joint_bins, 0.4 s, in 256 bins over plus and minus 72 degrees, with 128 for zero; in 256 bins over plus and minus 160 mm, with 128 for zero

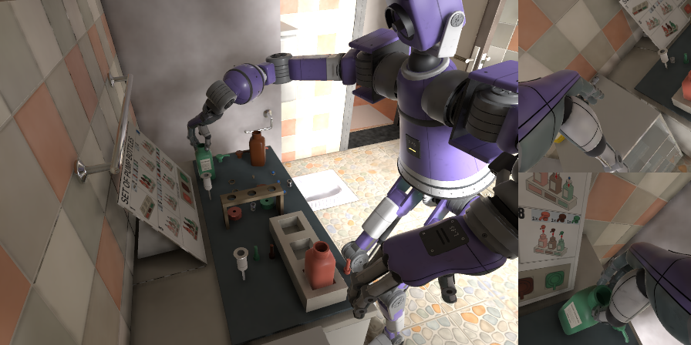R joints 103 58 -79 91 46 -90 90, 576 -395 965, 0 0 -100, 54 -84 0, 27, tips 15 26 124, 24 68 125, 6 67 125, -10 41 61. L joints 112 80 -65 95 99 -76 -12, 492 393 1123, 0 0 -100, -89 46 0, 96, tips 15 12 123, 21 -106 124, 4 -106 125, -13 -107 122. Torso joints 436. Base. Camera 744 548 1497, -30 -76 -57, -92 40 -5

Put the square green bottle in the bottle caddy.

139 129 132 138 135 117 119 31 128 127 128 128 129 129 128 129 129 128 128 125 128 128 128 128 128 128 128 255 128 128 128 128 128 128 128 128 128 128 128 128 128 128 128 128
